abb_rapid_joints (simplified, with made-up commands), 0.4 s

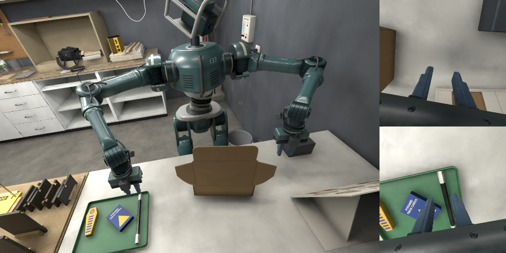R joints 99 55 -122 86 -83 65 -154, 493 -364 94, 1 0 -100, -4 100 0, 30. L joints 88 57 -98 101 -94 81 -146, 459 285 136, 0 1 -100, 19 98 1, 35. Torso joints 478. Base. Camera 926 -128 711, -79 4 -61, 13 99 -10
T_ROB_R: MoveAbsJ [99.2,55.4,-122.4,86.4,-82.9,65.3,-154.2], v10, fine, tool0;
T_ROB_R: g_MoveTo 30.4;
T_ROB_L: MoveAbsJ [87.6,56.8,-97.5,101.5,-93.5,81.4,-145.7], v10, fine, tool0;
T_ROB_L: g_MoveTo 34.9;
Set_torso [478.4];
Set_base [0.0,0.0,0.0];

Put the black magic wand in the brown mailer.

T_ROB_R: MoveAbsJ [90.7,46.6,-120.3,72.0,-79.7,61.5,-159.5], v150, fine, tool0;
T_ROB_R: g_MoveTo 27.4;
T_ROB_L: MoveAbsJ [87.6,56.9,-97.5,101.6,-93.6,81.4,-145.6], v10, fine, tool0;
Set_base [0.1,0.1,0.0];
